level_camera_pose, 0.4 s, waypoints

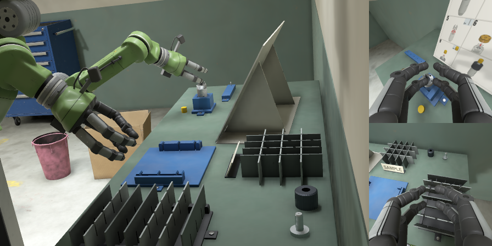R -152 301 807, 71 71 -2, -2 0 -100, 17, tips 18 -16 146, 18 17 146, -18 17 146, -18 -17 146. L 9 338 1485, 71 53 47, 46 16 -87, 9, tips 18 13 147, 18 -12 146, -18 -12 146, -18 12 146. Base. Camera 469, -4 32 95, 99 12 0
R462575452571571498498500400017t500500500i500500500m500500500r500500500 L502585621571553547546516413009t500500500i500500500m500500500r500500500 B500500500

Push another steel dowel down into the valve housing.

L502589621571553547546516413008t500499499i500501500m500498502
